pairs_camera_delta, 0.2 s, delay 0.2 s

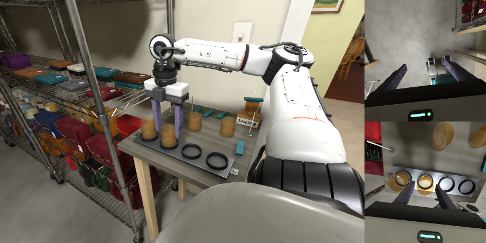R -47 28 557, 0 86 52, 87 25 -43, 70. L -378 102 -55, 0 85 52, 48 -45 75, 128. Base. Head -61 31. Camera 387, 0 -86 -52

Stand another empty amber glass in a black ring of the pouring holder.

R: position x=+18 y=-72 z=-19 grip=+10 | base forward=+0 left=+0 turn_left=+0.0
